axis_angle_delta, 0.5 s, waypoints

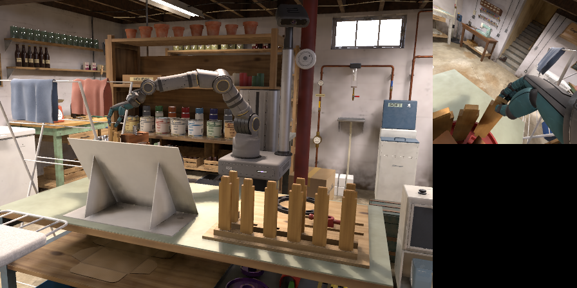R 463 -461 275, 33 -9 -94, 8 -99 13, 7, tips 12 30 104, 20 50 105, 6 51 105. Base. Camera 1742 509 461, -92 -36 -17, -37 93 1

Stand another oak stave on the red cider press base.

position: -0.3 1.4 -0.4; rotation: -0.12 -0.86 -0.49 1.3; gripper: 0.0; thumb: 0.1 1.3 -0.4; index: -0.1 -0.5 -0.2; middle: -0.1 -0.5 -0.2
base: 0.0 0.0 0.0
